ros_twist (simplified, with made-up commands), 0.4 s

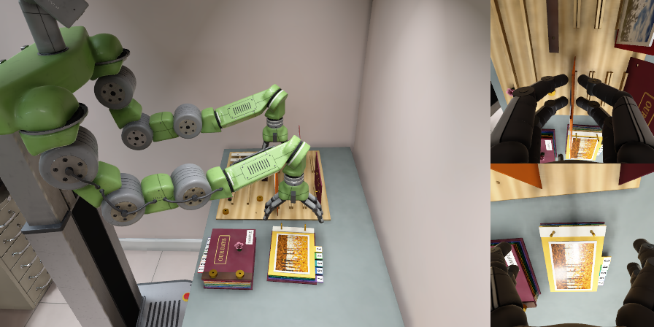R 607 -32 105, 0 0 -100, 98 -19 0, 126, tips 18 -88 137, 18 88 137, -18 88 137, -18 -88 138. L 585 243 148, 0 0 -100, 99 -13 0, 12, tips 19 15 147, 18 -14 146, -18 -14 146, -18 14 146. Base. Camera 465 -847 904, 0 82 -57, 100 -5 -7

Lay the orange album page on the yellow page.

right_twist: {linear: {x: 0.000, y: -0.001, z: 0.003}, angular: {x: 0.01, y: -0.04, z: 0.01}}
right_gripper: {position: 0.126}
right_thumb: {thumb_x: 0.000, thumb_y: 0.000, thumb_z: 0.000}
right_index: {index_x: 0.000, index_y: 0.000, index_z: 0.000}
right_middle: {middle_x: 0.000, middle_y: 0.000, middle_z: 0.000}
right_ring: {ring_x: 0.000, ring_y: 0.000, ring_z: 0.000}
left_twist: {linear: {x: 0.001, y: 0.000, z: -0.007}, angular: {x: 0.00, y: 0.00, z: 0.00}}
left_gripper: {position: 0.007}
left_thumb: {thumb_x: 0.000, thumb_y: -0.013, thumb_z: 0.000}
left_index: {index_x: 0.000, index_y: 0.011, index_z: 0.000}
left_middle: {middle_x: 0.000, middle_y: 0.011, middle_z: 0.000}
left_ring: {ring_x: 0.000, ring_y: -0.010, ring_z: 0.000}
cmd_vel: {linear: {x: 0.000, y: 0.000}, angular: {z: 0.000}}
